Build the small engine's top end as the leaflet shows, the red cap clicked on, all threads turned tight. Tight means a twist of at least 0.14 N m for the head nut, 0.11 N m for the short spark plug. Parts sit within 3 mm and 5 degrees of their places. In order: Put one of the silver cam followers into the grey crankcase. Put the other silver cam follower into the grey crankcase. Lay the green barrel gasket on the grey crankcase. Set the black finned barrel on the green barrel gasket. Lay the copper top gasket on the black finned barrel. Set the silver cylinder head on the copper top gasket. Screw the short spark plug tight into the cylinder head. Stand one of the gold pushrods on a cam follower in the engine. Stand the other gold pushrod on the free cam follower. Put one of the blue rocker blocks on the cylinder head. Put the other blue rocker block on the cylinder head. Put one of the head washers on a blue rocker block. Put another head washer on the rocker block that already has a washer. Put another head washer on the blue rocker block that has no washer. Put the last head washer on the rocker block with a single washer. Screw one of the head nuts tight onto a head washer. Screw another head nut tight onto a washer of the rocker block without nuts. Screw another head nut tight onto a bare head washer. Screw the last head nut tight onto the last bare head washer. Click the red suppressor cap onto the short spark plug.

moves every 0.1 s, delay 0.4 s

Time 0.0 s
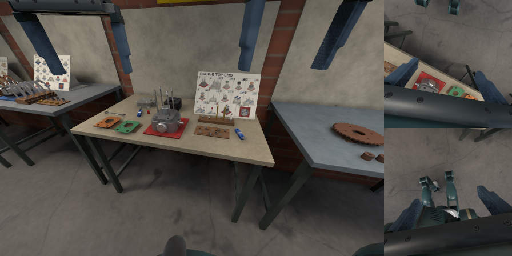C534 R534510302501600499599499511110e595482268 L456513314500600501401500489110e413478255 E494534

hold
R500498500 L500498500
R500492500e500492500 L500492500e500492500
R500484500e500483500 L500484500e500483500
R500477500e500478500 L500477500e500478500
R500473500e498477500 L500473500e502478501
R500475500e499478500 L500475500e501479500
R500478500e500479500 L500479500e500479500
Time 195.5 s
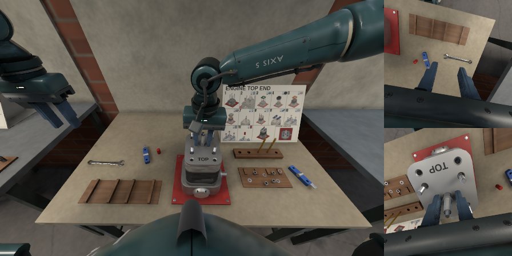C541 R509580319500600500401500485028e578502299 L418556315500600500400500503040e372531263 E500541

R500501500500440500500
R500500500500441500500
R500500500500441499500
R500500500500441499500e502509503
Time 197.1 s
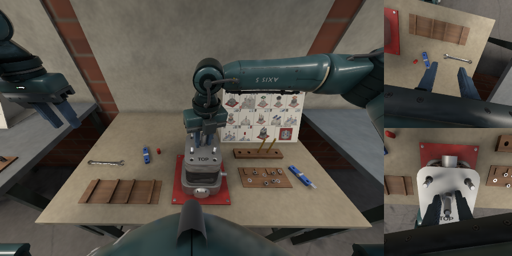C541 R509580319500600501588500547028e583522305 L418556315500600500400500503040e372531263 E500541

R500500501500557501500
R500500501500557501500e499489497
R500500500500558501500
R500500500500558501500
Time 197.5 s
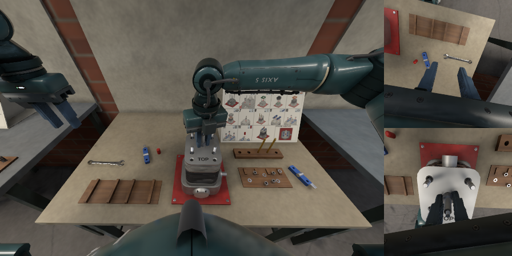C541 R509581319500600500600500506019e582519305 L418556315500600500400500503040e372531263 E500541

R500500500500557501500e498489496
R500500500500557501500
R500500500500557501500
R500500500500557501500
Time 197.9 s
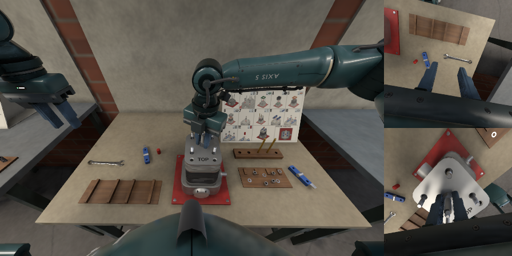C541 R509581319500600500571500429018e582516304 L418556315500600500400500503040e372531263 E500541

R500500500500557500500e496486495
R500500500500557500500
R500500500501557500500
R500500500501557500500
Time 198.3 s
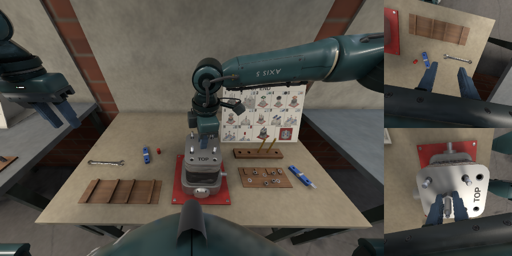C541 R509581319500600500495500400018e581511302 L418556315500600500400500503040e372531263 E500541

R500500500500557501500e494484493
R500500500500557501500
R500500500500557501500
R500499500500556501500
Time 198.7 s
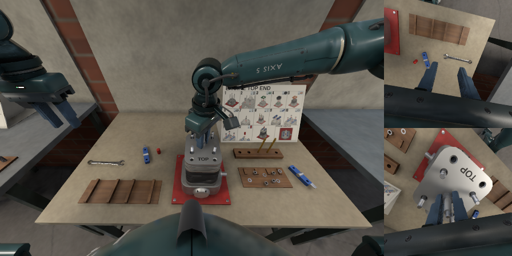C541 R509581319501600500416501446018e579505300 L418556315500600500400500503040e372531263 E500541

R499499500500550501500
R499499500500544501500e491486493
R499499500500541501500
R499499500500538501500
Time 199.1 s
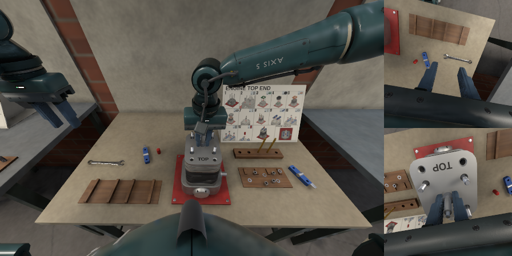C541 R509581319500600500401500516018e576499297 L418556315500600500400500503040e372531263 E500541

R499499500500524500500
R499499500500509500500
hold
hold
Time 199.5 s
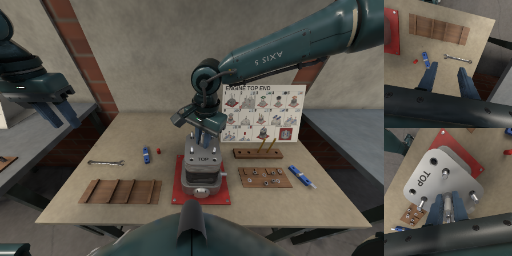C541 R509581319500600500431500572018e572494294 L418556315500600500400500503040e372531263 E500541

R499499500500501500504
hold
R499499500500500501510
R500499500500500501508
R501500500
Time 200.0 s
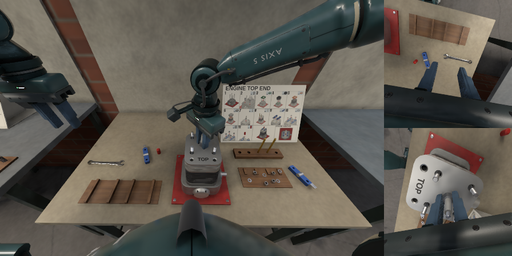C541 R509581319501600500442501582018e571493294 L418556315500600500400500503040e372531263 E500541

hold
R500494500
R500483500
R500473500501500500503
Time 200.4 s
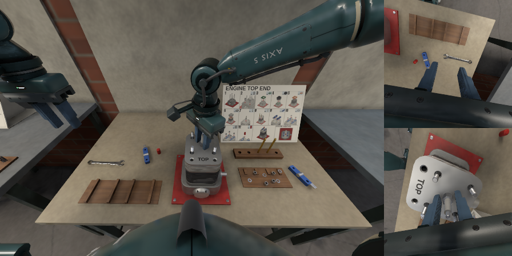C541 R509581319500600500443500582026e572493294 L418556315500600500400500503040e372531263 E500541

R500469499
R503472500
R507479503499502500500
R518491507499505500500
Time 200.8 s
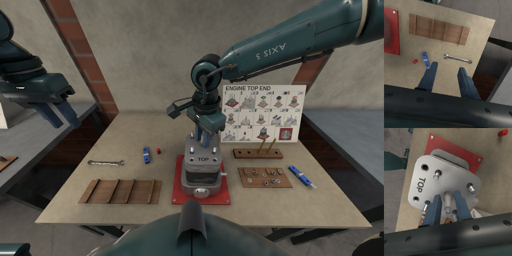C541 R509576319500600500443500582026e573491292 L418556315500600500400500503040e372531263 E500541

R533502513500509500500
R543510517500511500500
R546515518500512500497
R547518518500513500500e534519498
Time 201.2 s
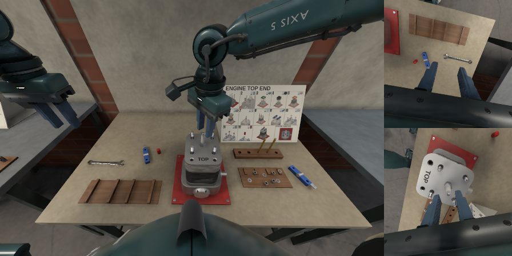C541 R511565320500600500444500583029e577489288 L418556315500600500400500503040e372531263 E500541

R547519518500513500500e537527500
R547520518500513500500e536531500
R546520518500512499500e533532498
R546520517500512499500e530530495
